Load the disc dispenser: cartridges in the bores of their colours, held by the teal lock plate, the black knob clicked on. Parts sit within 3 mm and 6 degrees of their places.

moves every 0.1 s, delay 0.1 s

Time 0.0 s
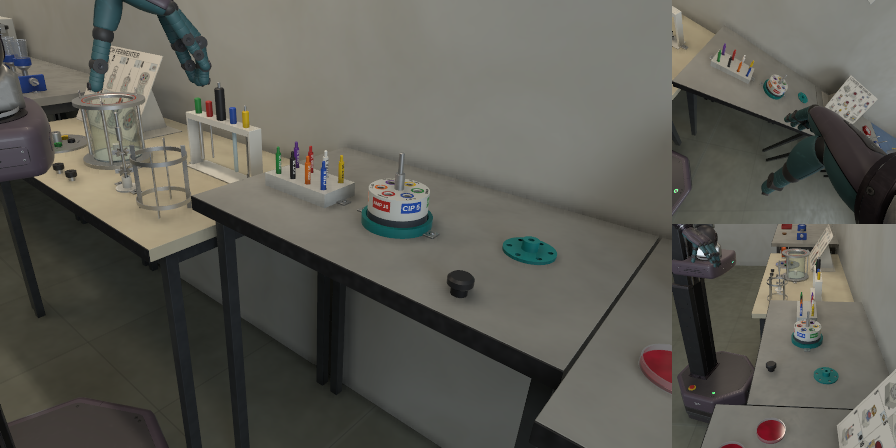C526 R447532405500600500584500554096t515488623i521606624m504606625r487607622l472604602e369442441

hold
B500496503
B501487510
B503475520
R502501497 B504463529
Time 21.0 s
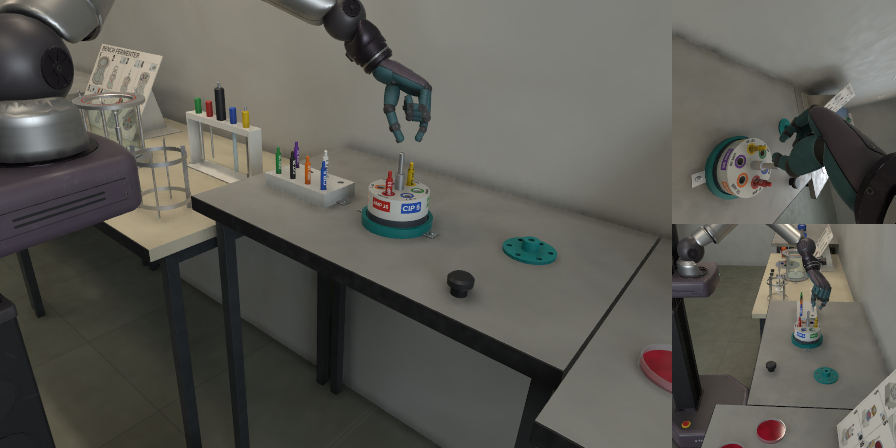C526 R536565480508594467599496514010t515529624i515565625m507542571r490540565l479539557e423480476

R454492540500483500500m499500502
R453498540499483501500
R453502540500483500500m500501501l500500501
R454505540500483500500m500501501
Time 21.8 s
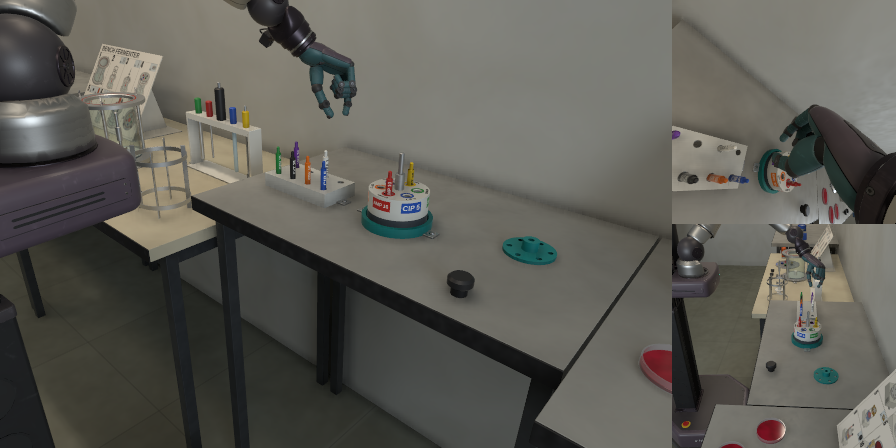C526 R502565509521594473584497554010t515529624i515565625m506543574r490540566l478539560e399472471

R457516537500483500500
R462525532500485500500
R471534525501487500500
R483541514
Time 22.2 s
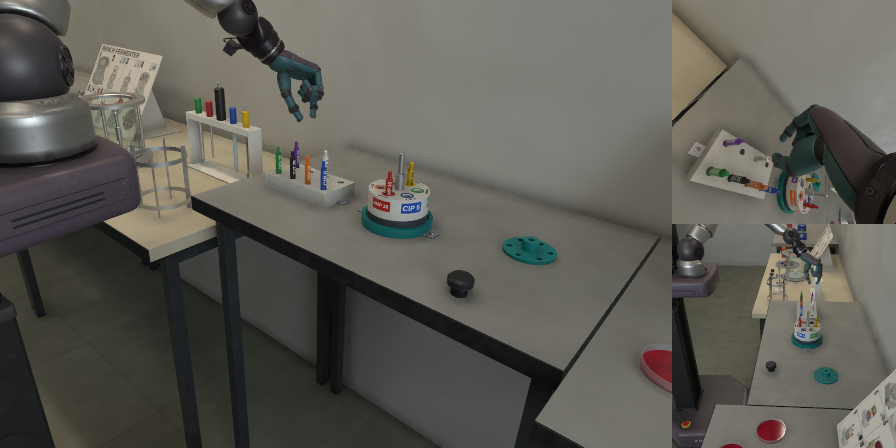C526 R486572522527594477571497570010t515529624i515565625m506543574r490540566l478539560e394475472

R493541505
R499535500
R500526499
R500514498
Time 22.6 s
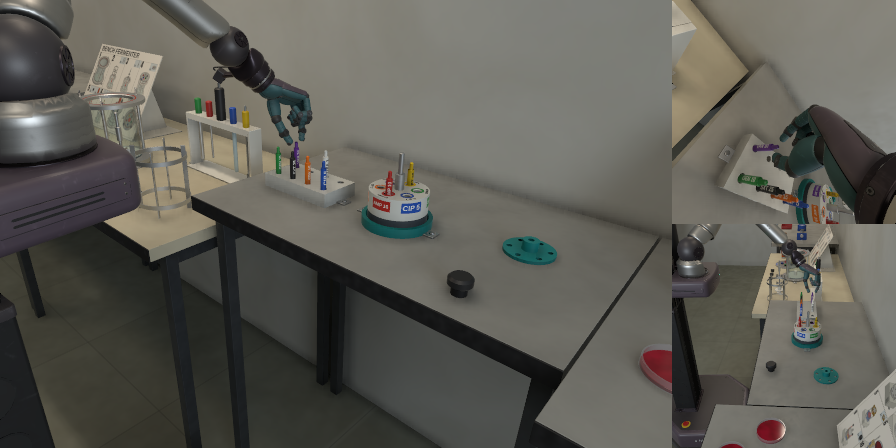C526 R483587525528594479568496574010t515529624i515565625m506543574r490540566l478539560e395482478

R500506498
hold
hold
hold
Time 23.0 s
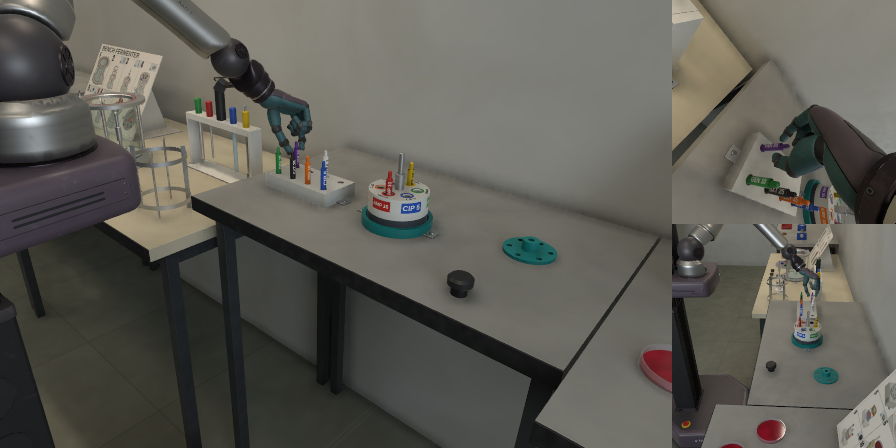C526 R483590524528594480568496574010t515529624i515565625m506543574r490540566l478539560e395483478

R500501499t500504500i500496500
R501502499
Ri500495500
R501498499t499504500i500495500
R500485498i501495500
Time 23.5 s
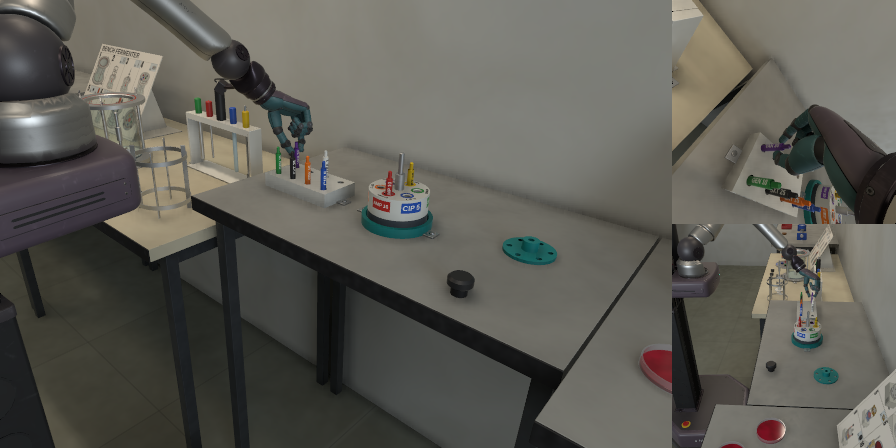C526 R483590525528594480568496573004t515533624i516560625m506543574r490540566l478539560e396483479

R501470498500499500500t500504500i501495500
R504454494t500501499i500498499
R508445489499498500500t501506498i501494498m500500498r500500498l501500498
R516444481500497500500t501507497i501493497m500500497r500500497
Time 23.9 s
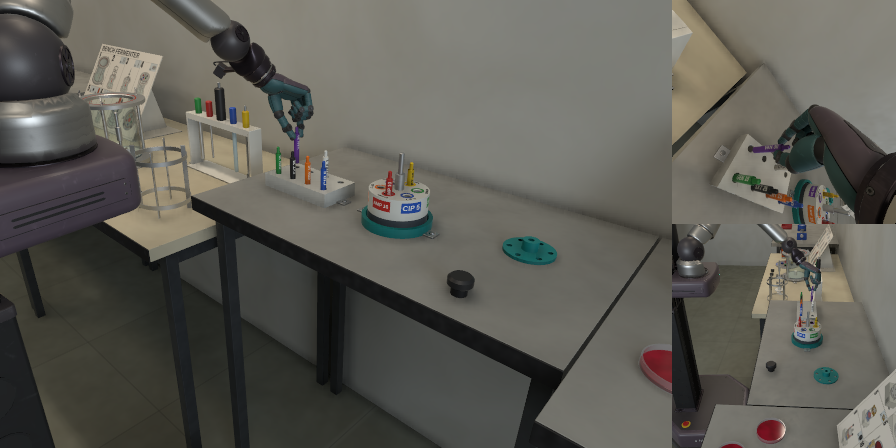C526 R485576523528594480567496574002t515534624i516557625m506544574r490540566l479539559e396474472

R524448473500497501500t501508498l501500497
R532457465500497501500m500500497r500500497l501500497
R537465460500497500500m500500497r500500497
R540474456500497500500m500500497r500500497l500500498
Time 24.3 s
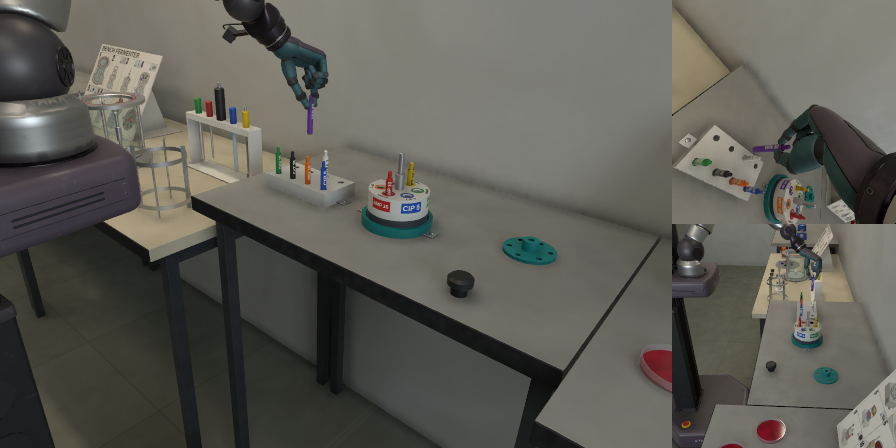C526 R495560513528594481564497577001t515535624i516557625m506544570r490540562l479539556e407459458

R542480454500497500500
R543486453500497500500m500500497r500501497l500501498
R544491452500497500500
R544497453500497500500
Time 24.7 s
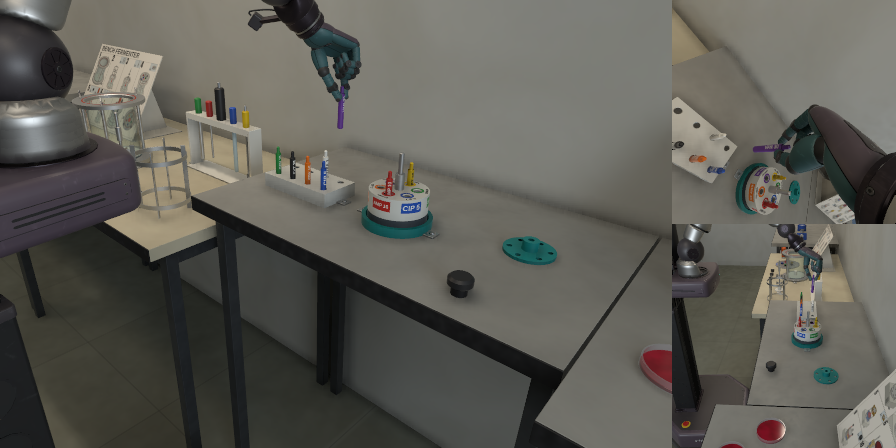C526 R512554497529594482561497580001t515535624i516557625m506544567r490541559l479540553e423452444

R543502453500497500500t502507498m500501498r499501499l500501499
R542511454501497500500
R540519456501497500500
R529530467
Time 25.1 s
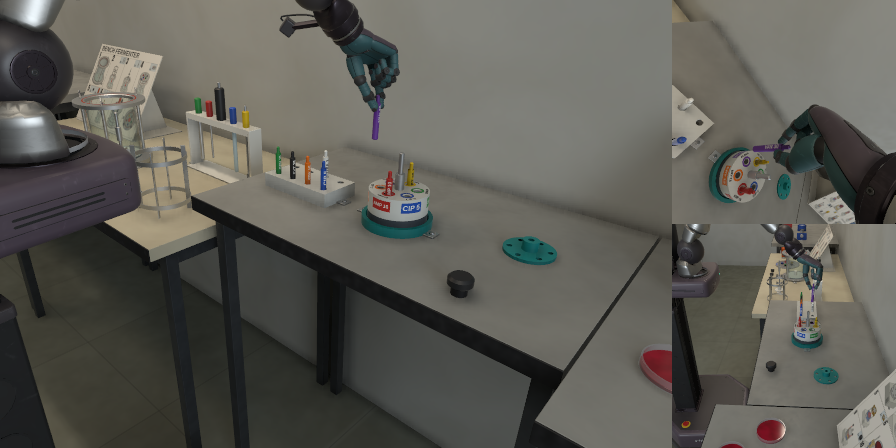C526 R528558481529594483557497582002t515535624i516557625m506545565r490541558l478541552e441452430

R516537481
R505536493
R500529498500499499500
R499517499
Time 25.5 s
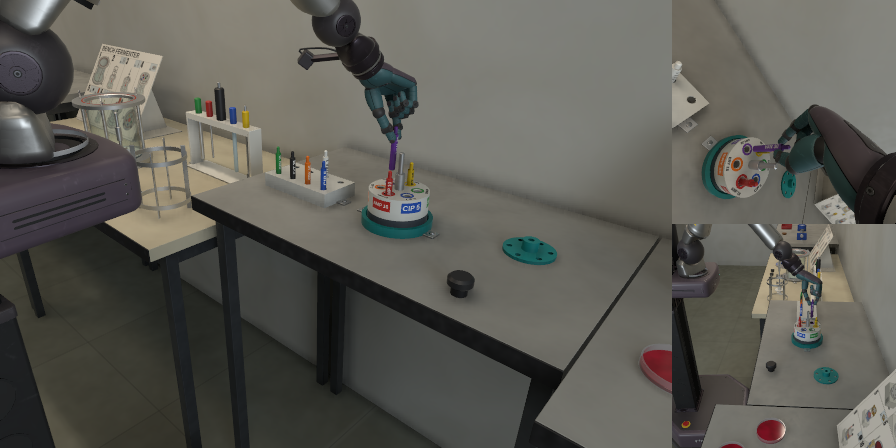C526 R533570477530594483556497583002t515535624i516557625m506545565r490541558l478541552e453457428

hold
hold
hold
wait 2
R499502499500500499500
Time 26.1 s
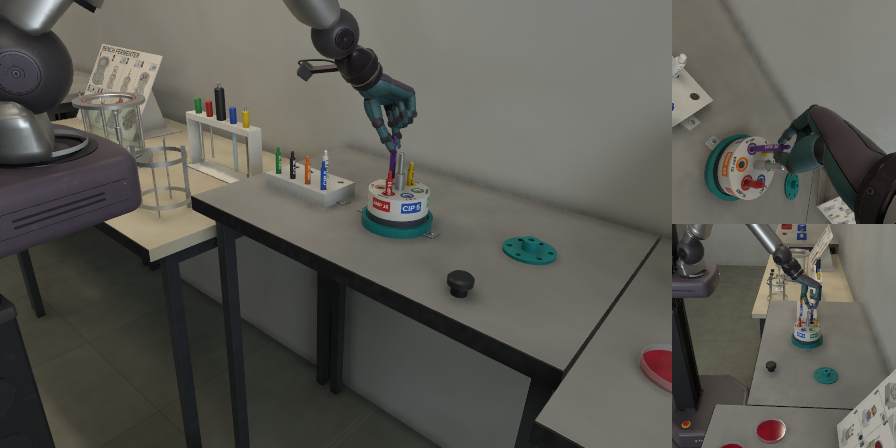C526 R532572477530594484556496583002t515535624i516557625m506545565r490541558l478541552e454458428

R499505500499500498500
R498509500
R498511500
R499514499
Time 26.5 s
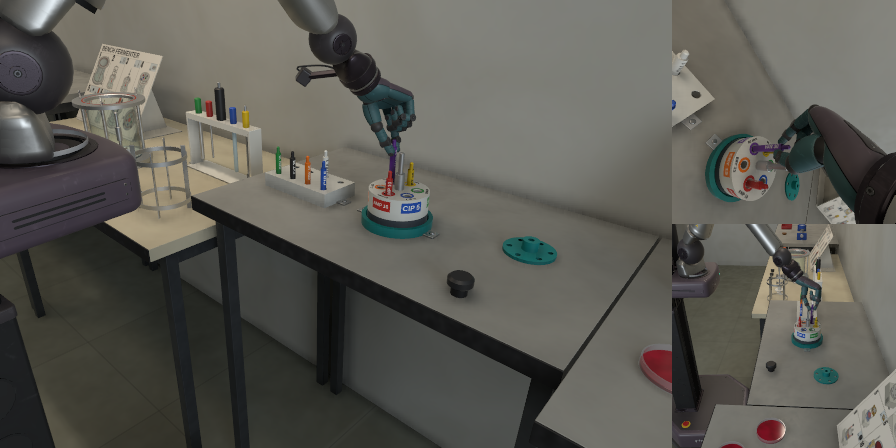C526 R532575477532593483556496583002t515535624i516557625m506545565r490541558l478541552e455459430

R500517499
R500519499e514511501
R500518499e514510501
R499515499e511509501
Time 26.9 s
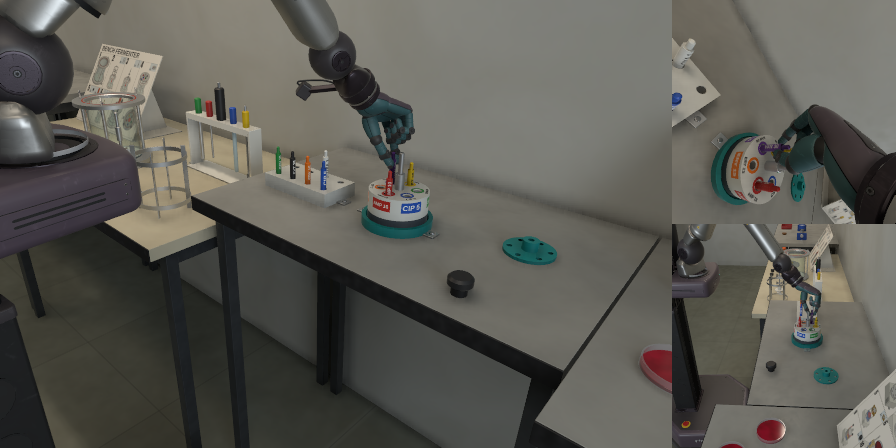C526 R532582477532593483556496583002t515535624i516557625m506545565r490541558l478541552e459463431

R499510499e507506502
Re504504501
hold
hold
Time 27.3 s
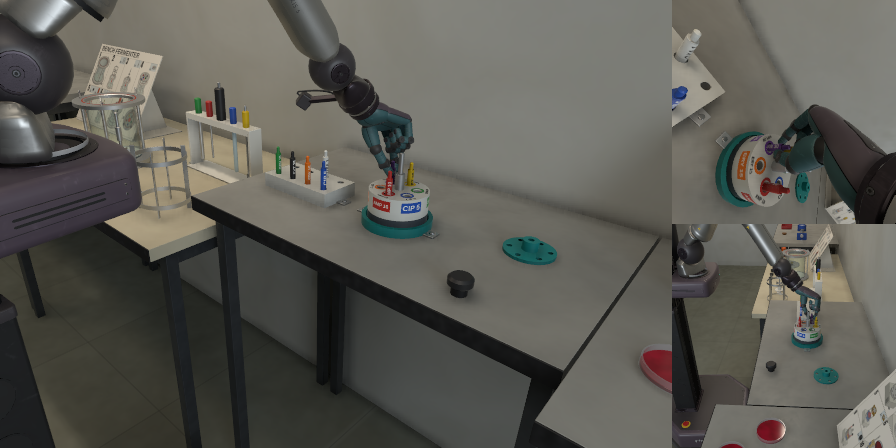C526 R532584477532593483556496583001t515535624i516557625m506545565r490541558l478541552e461464431

hold
Rt500503499i500497499
R499499500t500499500i500499500
R499498500t500498500i500502500
R499495499t501497500i500503500
R500485499
R499473499t500499500
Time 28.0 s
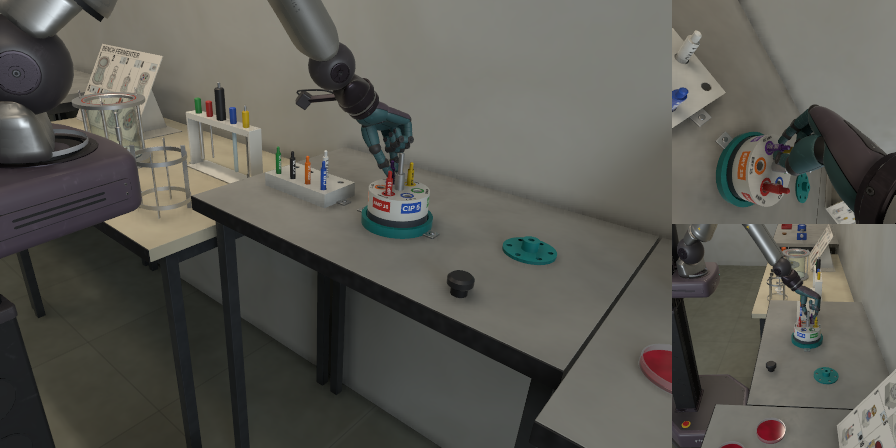C526 R532584477532593483556496583005t515532624i516559625m506545565r490541558l478541552e460463431

R495459502i499503500m500500502r500499503l500499502
R489452505500498500500t499498500i499504500m500499507r501498503l501498503
R478453512500497500500r500499506l500499505
R467461518500497501500t500498500m500500504
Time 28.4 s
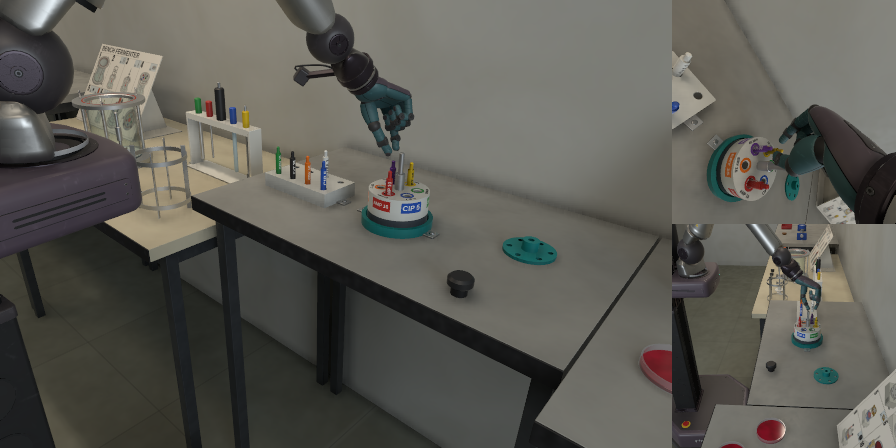C526 R530569478532593483555496584008t515531624i515563625m506544569r490540561l479539555e448455429

R457475524501497501500i500501500m500500502l500500503
R453488527500497501500m500500502r500500502
R451502528500497501500r500500502l501500501
R451512528500496501500m500500502l501500501
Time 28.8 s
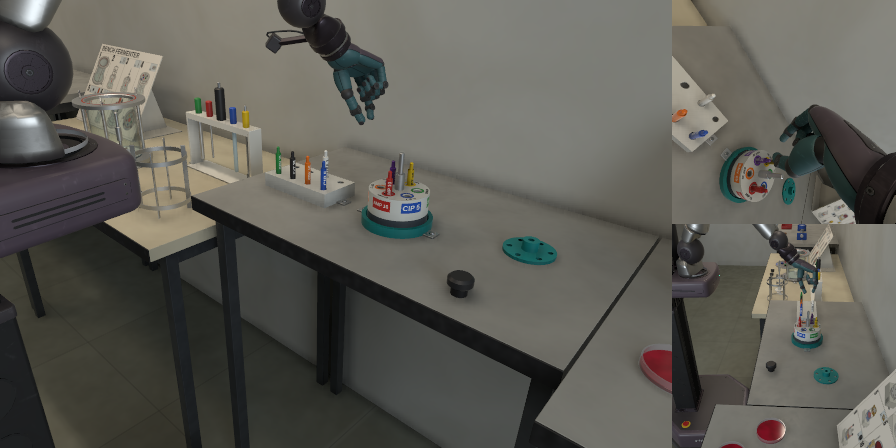C526 R514561487532594485551496586010t515529624i515565625m507544573r490540565l478539558e433450433

R453521526500496500500
R456528524500497500500l500500501
R463536520500497500500
R471541516500497501500
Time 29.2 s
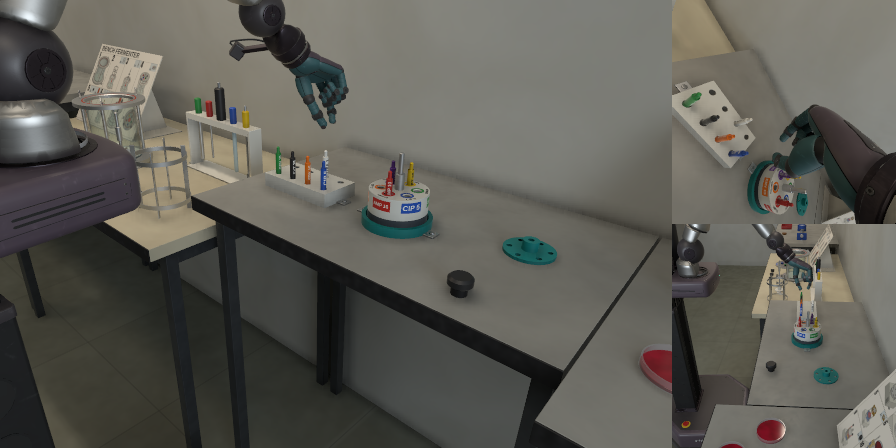C526 R497569496532594486547496588010t515529624i515565625m507544574r490540566l479539559e426453443

R482543509e522518521
R492540503e527519518
R498533499501499500500e524517514
R499524499e517514511
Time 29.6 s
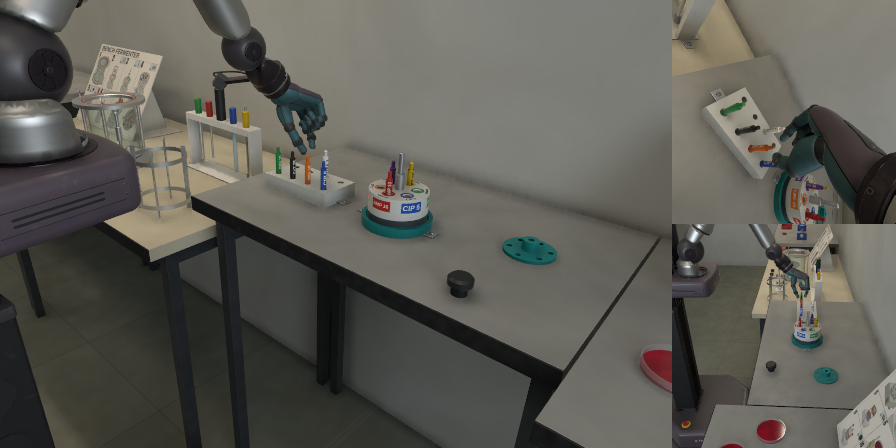C526 R491584499532594487546497589010t515529624i515565625m507544574r490540566l479539560e434459451

R499513499
hold
hold
R500500499
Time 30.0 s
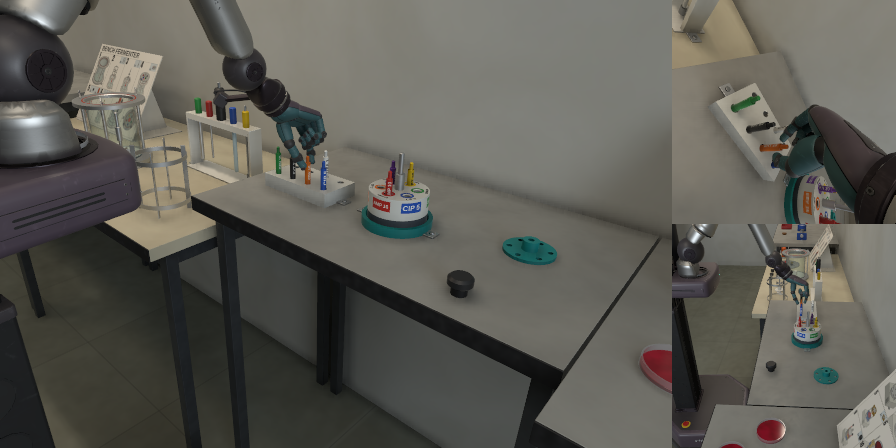C526 R491589499532594488545496589010t515529624i515565625m507544574r490540566l479539560e436461453

hold
Rt500504500i500496500
R501501499
R501503499i500496500
Rt500503500i501495500
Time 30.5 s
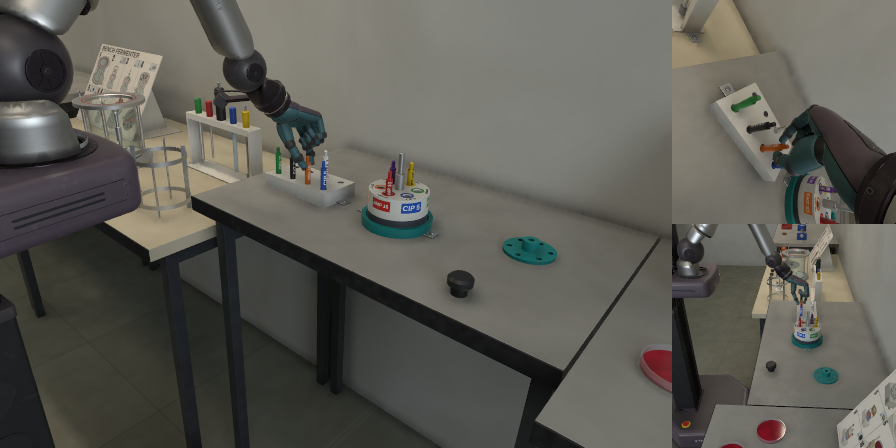C526 R491590499532594488545496589005t515533624i515561625m507544574r490540566l479539560e437462453

R500499499t500503500
R500487499t500503500i501495500
R500473498t499500500i500499500
R503459496t500504499i500495498m500500499r500500499l500500499
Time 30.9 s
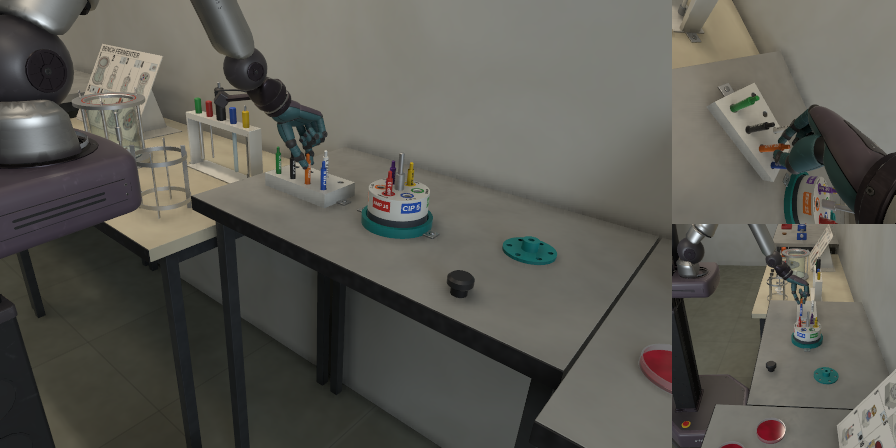C526 R491586499532594488545496589002t515534624i516558626m507544574r490540566l479539560e435460451

R506451493500499500500t501506498i501493497m500500497r500500497l501500497
R514449486500498500500t501508498i501493498
R522452479500497500500m500500497r500500497
R530457472500497500500m500500497r500500497l500500498
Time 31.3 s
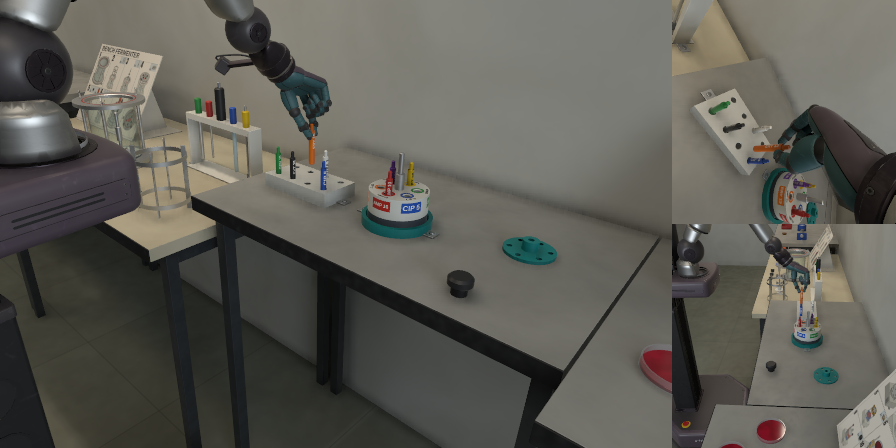C526 R495569496533594489543496590001t515535624i516557625m507544571r490540563l479539557e430451437

R534462469500497500500m500500497l500500498
R536468467500497500500m500500497r500500497l500500498
R537474466500497500500m500500497r500501497l501501498e519497455
R539482464500497500500
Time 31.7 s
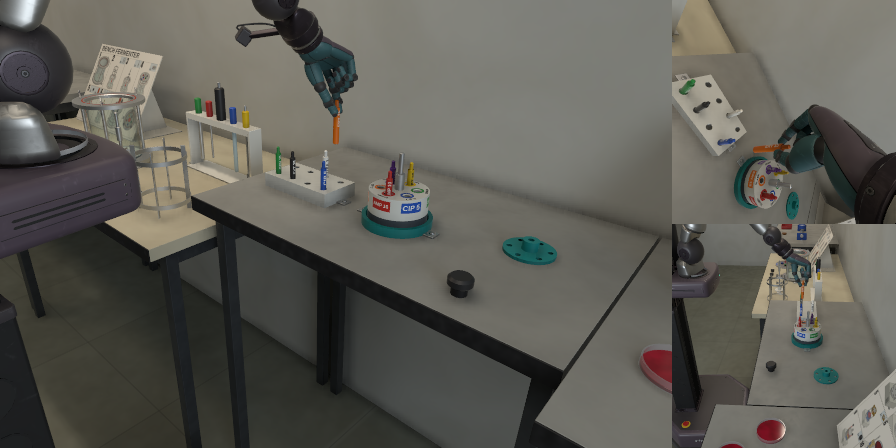C526 R509556485533594489539497592001t515535624i516557626m507544567r490540560l479540554e436448420

R541491463500497500500m500500497l500501498
R538507464500497500500
R533523469501497500500r500501499l500501499
R523534478501497500500
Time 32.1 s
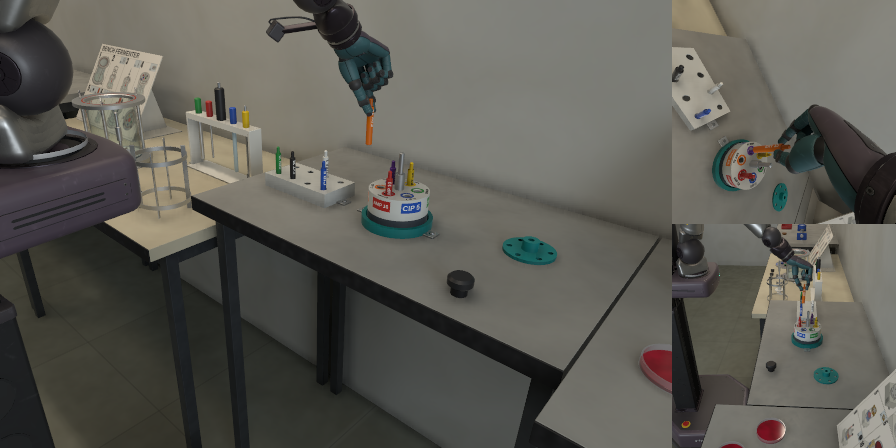C526 R523558473533594491535497594001t515535624i516557626m507544565r490541558l479541553e448452407

R512538488
R504533495500499500500
R500526499
R499515499
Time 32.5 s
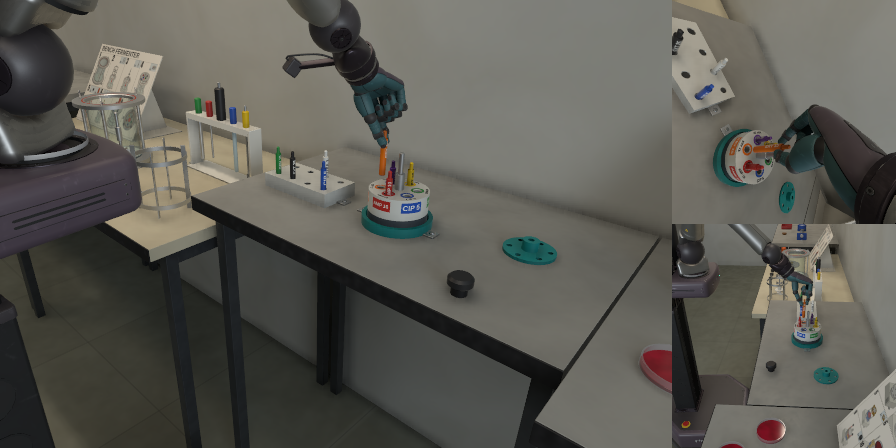C526 R527570470533594492533497594001t515535624i516557626m507544565r490542558l479541552e460459403

hold
R498501499
hold
hold
hold
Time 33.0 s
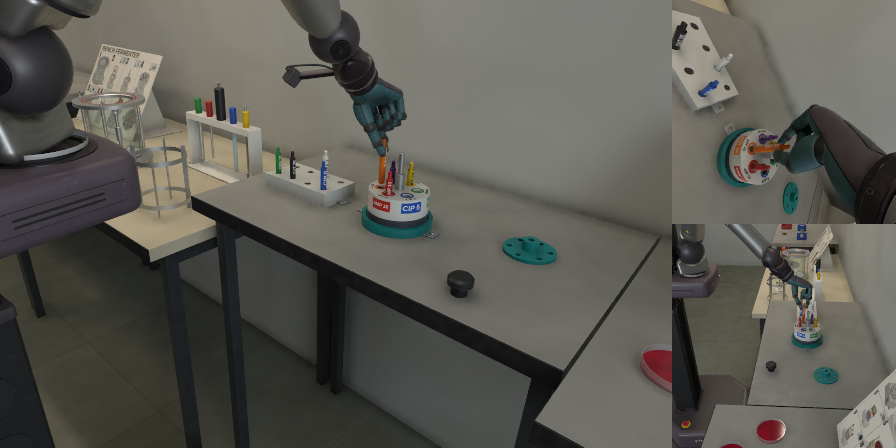C526 R527572471533594492533497594001t515535624i516557626m507544565r490542558l479541552e461460403

hold
hold
R499499500
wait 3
R499500499501500500500
R499501499502500499500
R499503499
R499505499
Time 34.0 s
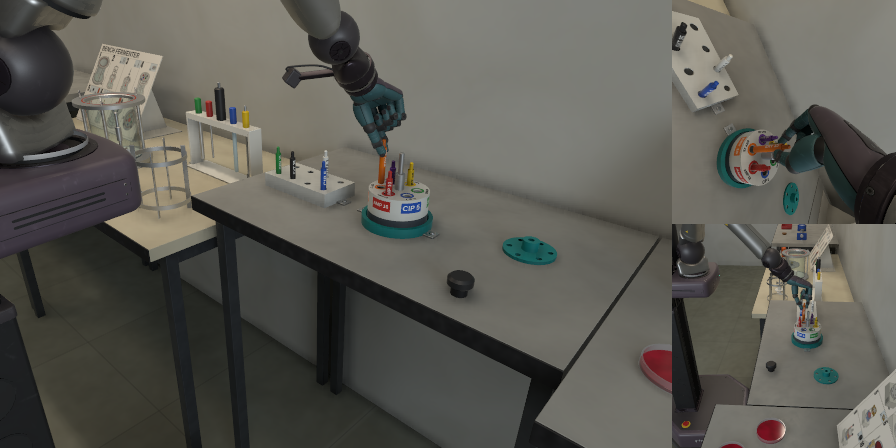C526 R527572470534594493534495594001t515535624i516557626m507544565r490542558l479541552e462461401

R499507500
R499510500
R499514499
R499517499
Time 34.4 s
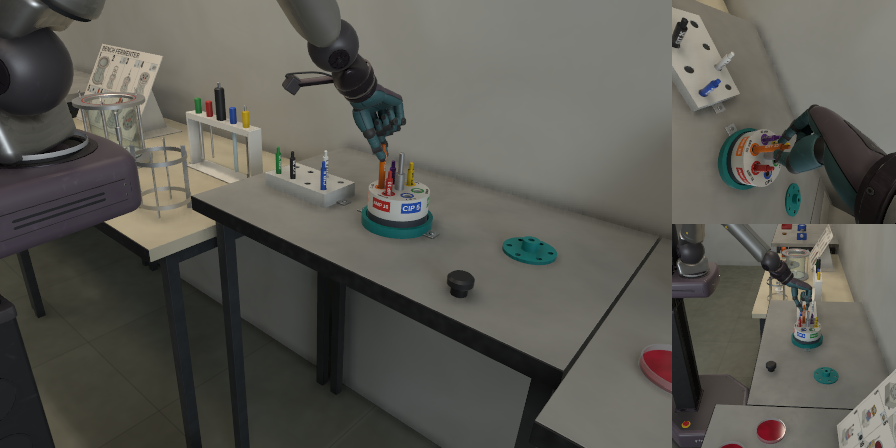C526 R527576471534594493533495594001t515535624i516557626m507544565r490542558l479541552e465463401

R499518499
R499518500
R499514500
R499510500
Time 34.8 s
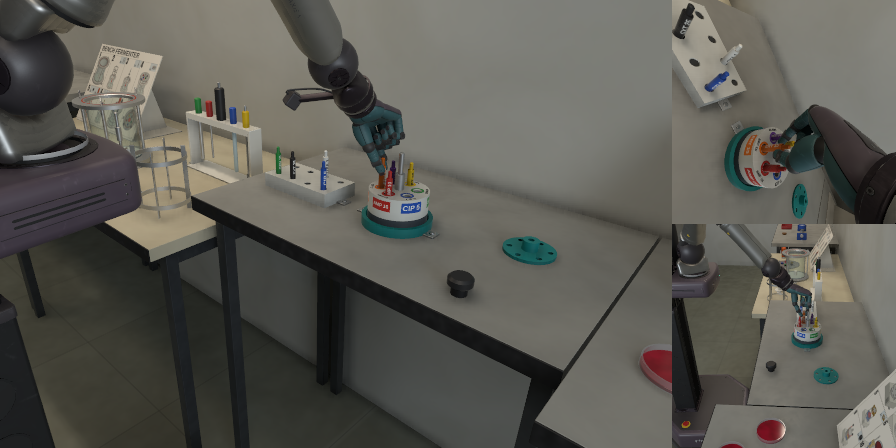C526 R527583471534594493533495594001t515535624i516557626m507544565r490542558l479541552e470467401

hold
hold
hold
Rt502505498i501495498r500501499
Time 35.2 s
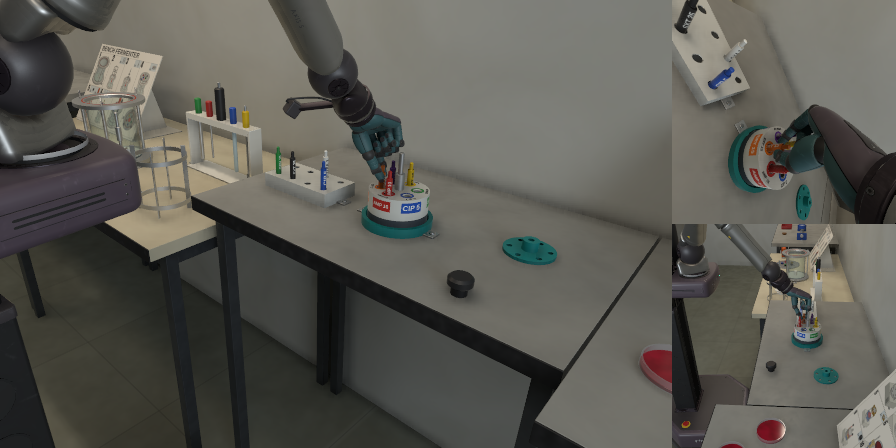C526 R527584471534594493533495594001t515535624i516557626m507544565r490542558l479541552e471468401

R499499499t500502500i500498500r500501500
R499498499t500499500i500501500r500499500
R499495499t500497500i500503500r500499500
R499485499t500496500i500504500
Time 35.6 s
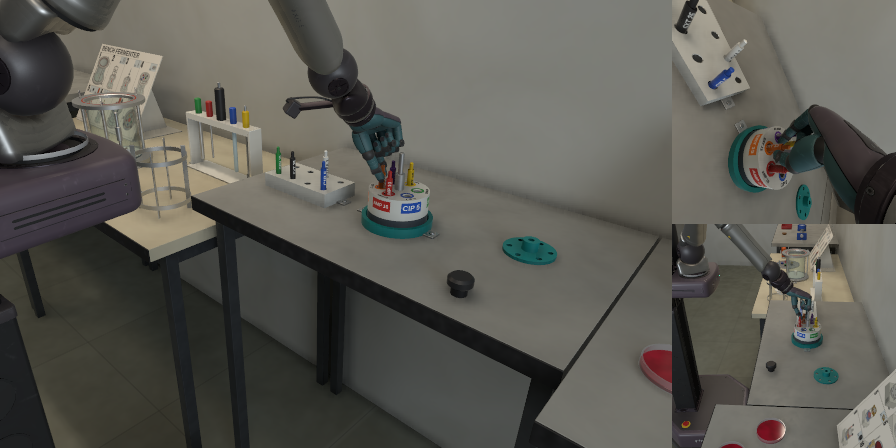C526 R527584470534594493533495594003t515533624i516559626m507544565r490541558l479541552e470468401

R498473500
R495460503502501503500i499503500m500500502r500500502l500499502
R490454508503502507500t500498500i499503500r500499504l500500503
R480457516504503509500m500499507l500500503
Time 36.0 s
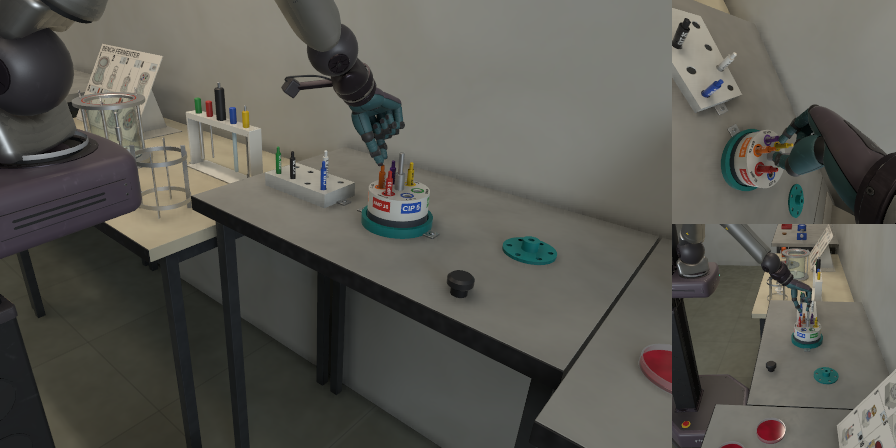C526 R525572472530595495535494594008t515530624i515563626m507544566r490541560l479541554e462460401

R470466525504503510500l500500503
R462481532504504511500m499501504r500500502
R460495534504504511500m499500502r500500502
R460511533504504511500m500500502l500500502
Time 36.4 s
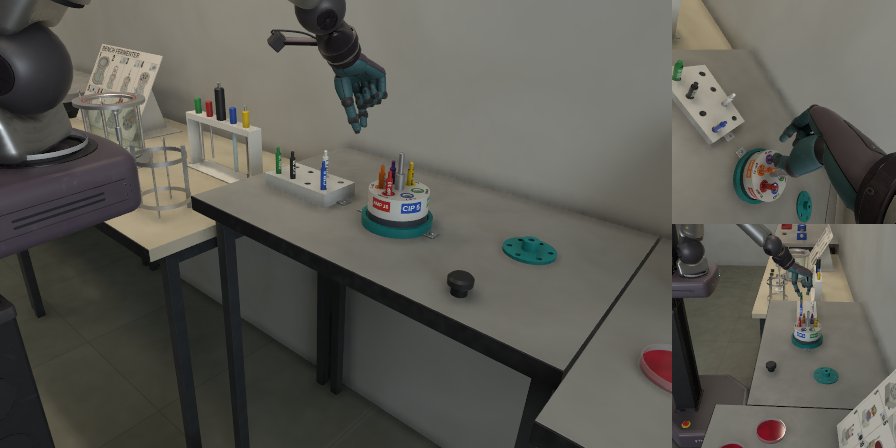C526 R512563482517599498540495592010t515529624i515565626m506544571r490540563l478541557e452454408

R464523529504504510500m500500502r500500502
R472536522504503510500m500500502r500500502l500499501
R481544514504503509500
R490545507503502506500m500500501r500500502l501498501
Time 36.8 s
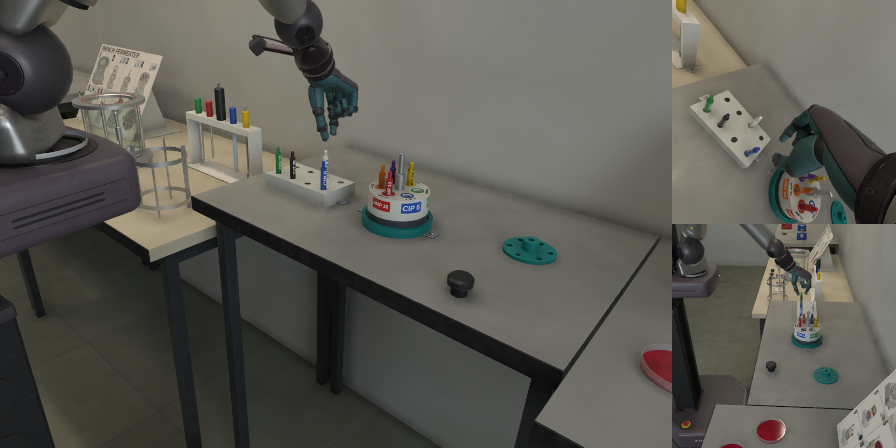C526 R500575491504600502544497590010t515529624i515565626m506543574r491540565l478540558e458458414

R496540502l501499501
R498531500
R499523499
R499513499
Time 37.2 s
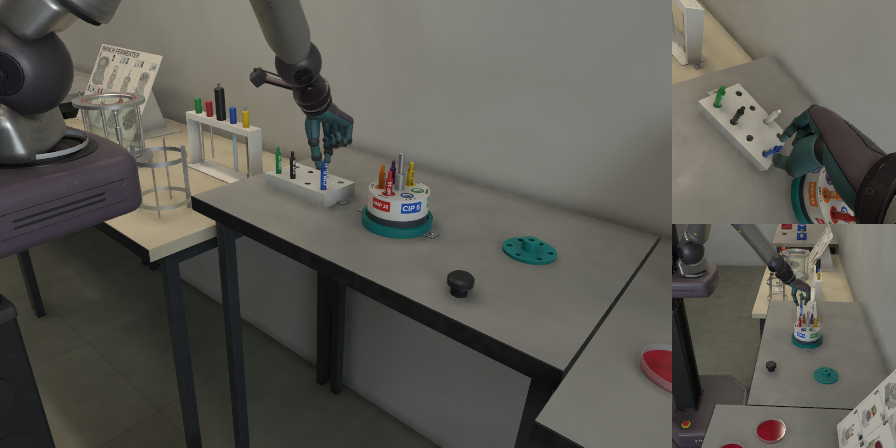C526 R499588492502600503545497589010t515529624i515565626m506543574r491540566l479539559e469467414

R500505499
hold
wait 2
R500501499t500505500i500493500
R500503499
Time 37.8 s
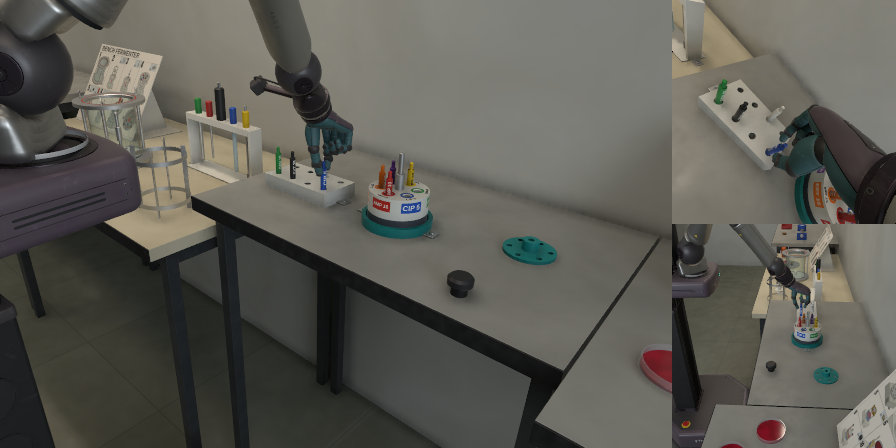C526 R499589491502600503545497589009t515530624i515563626m506543574r491540566l479539559e470468414

Rt500505500i501493500
R500499500t500504500i501493499
R500486500t500501500i500497499
R500471499t501505499i501493498m500500499r500500499l500500499
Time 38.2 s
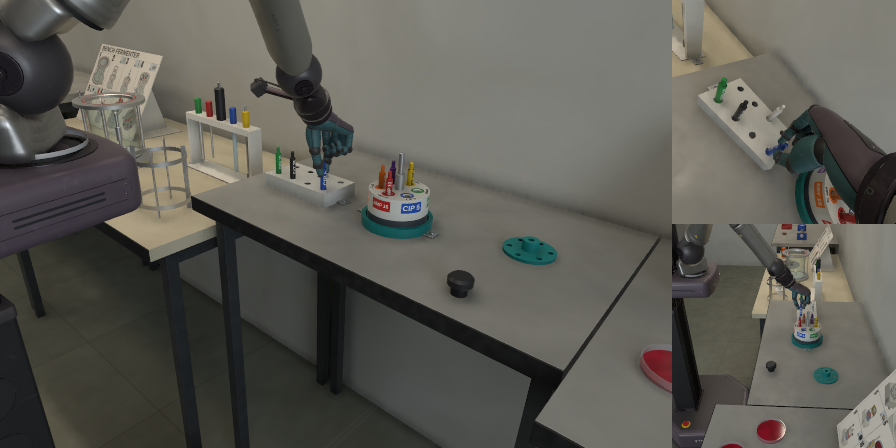C526 R500590491502600503545497589002t515533625i516557626m506543574r491540566l479539559e470468414

R502456496t501508497i501492497m500500497r500500497l500500497
R506447492
R515445485t501509497i501492497m500500497r500500497e463473489
R524448478t501508498i501492498m500500497r500500497l501501498e469479486
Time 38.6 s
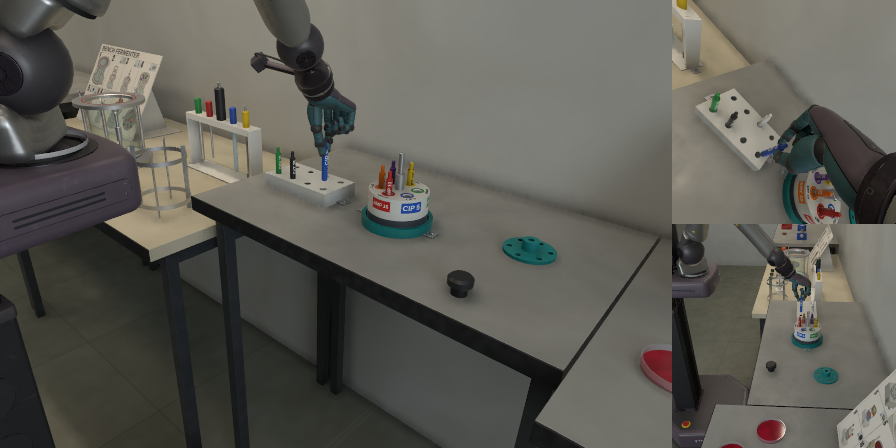C526 R501574490502600503545496589001t515534624i516556626m506544572r491540564l479539557e457457411

R531455472m500500497l501501498e479487483
R536461467m500500497r499500497l500501498e488493482
R540468464
R542475461m500500497r500501497l500500498
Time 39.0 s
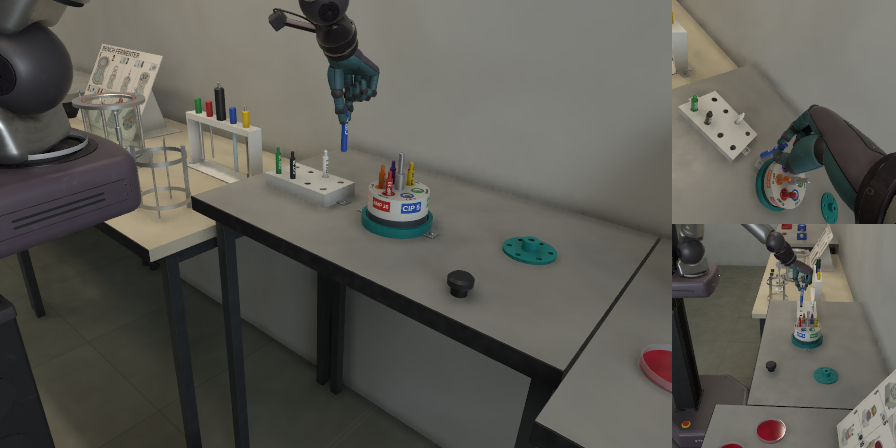C526 R514558480502600503545496589001t515534624i516556626m506544568r490540560l479540554e452454404

R544484460
R544494459
R540511463m500501498r499501499l500501499
R533527469
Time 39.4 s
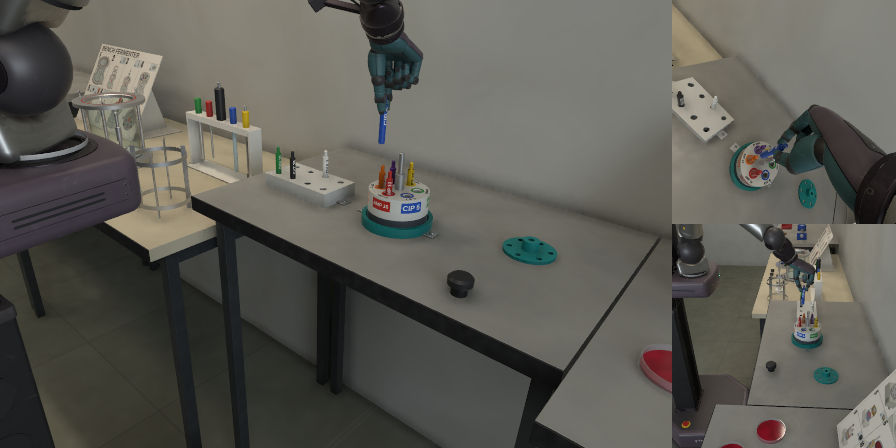C526 R530553467502600503545497589001t515534624i516556626m506544566r491541558l479540553e458458398

R520539481
R509541491
R501535498
R499526500
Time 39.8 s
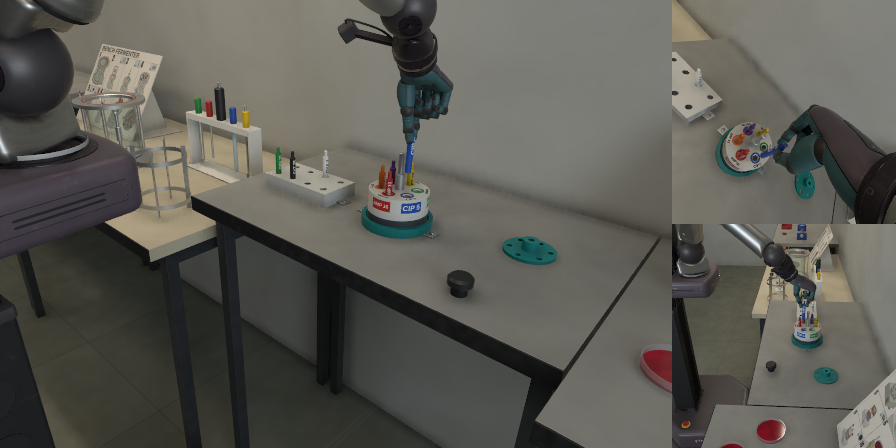C526 R538567460501600503545497589002t515534624i516556626m506545564r490541558l478541552e467466394

R498515500
hold
hold
hold
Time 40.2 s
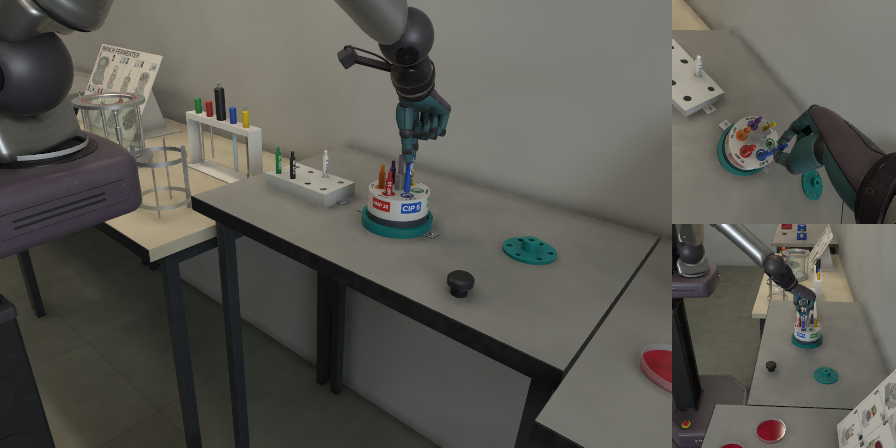C526 R538572460502600503545497589002t515534624i516556626m506545564r490541558l478541552e469468394

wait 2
R499500500501500500500
R499501500502500499500
R499502500
R499504500501500499500
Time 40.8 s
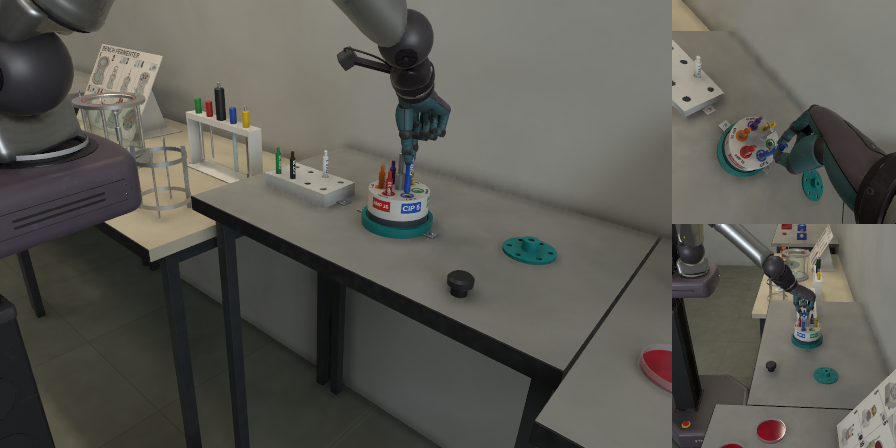C526 R538573461502600504545495589002t515534624i516556626m506545564r490541558l478541552e470469392

R499507500
R499510500
R498514499
R498517499
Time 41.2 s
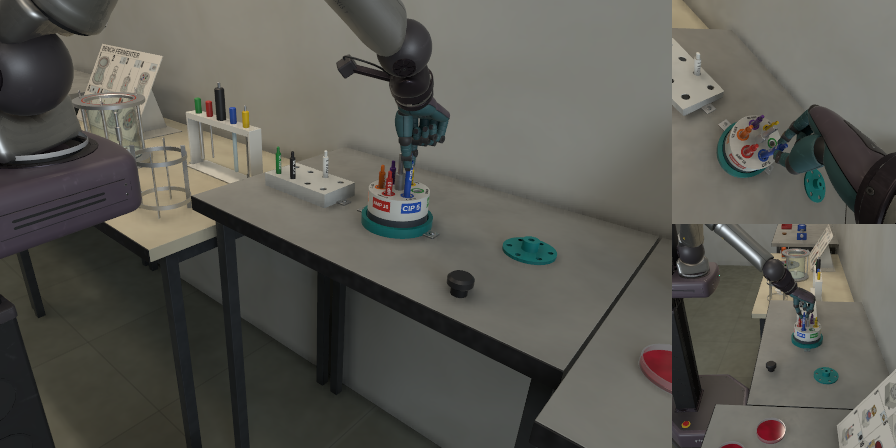C526 R538576461503600505545495589002t515534624i516556626m506545564r490541558l478541552e472471392

R499519499
R499517500
R499514500
R499509500
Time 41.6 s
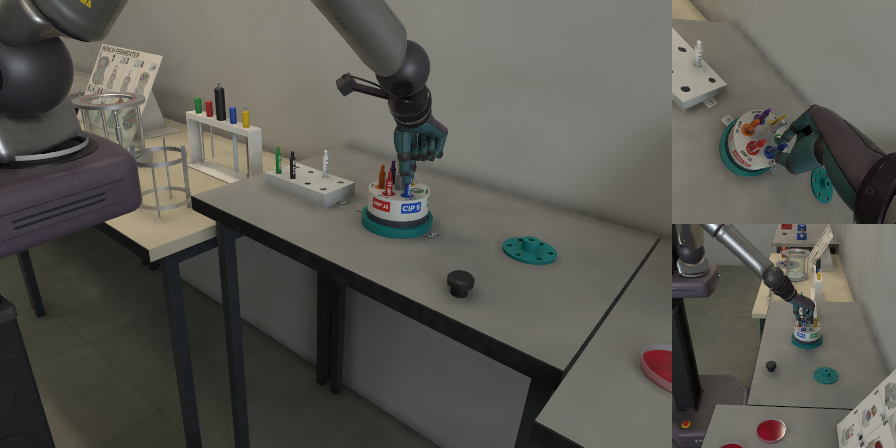C526 R538583461503600505545495589002t515534624i516556626m506545564r490541558l478541552e475475391

R498505499
hold
hold
R499500500
